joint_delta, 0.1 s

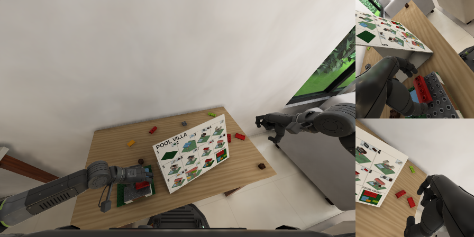R joints -12 73 20 126 71 -69 15, 372 -369 310, 0 1 -100, 97 26 1, 32, tips 15 14 108, 15 80 110, 6 43 74, -10 40 66, -21 39 59. L joints 6 65 -49 128 57 -42 -22, 232 176 92, 1 0 -100, -32 95 0, 68, tips 15 -5 124, 24 -88 125, 6 -88 125, -10 -43 56, -22 -42 51. Torso joints 376. Base. Head 0 47. Camera 70 -1 728, 68 0 -73, 0 -100 0

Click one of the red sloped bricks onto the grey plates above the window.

R500500500500500500500501t500500500i500500500m500500499r500500500l500500501 L466503530521435504606502t500501500i500499500m500499500r500502506l501502505 B500500500
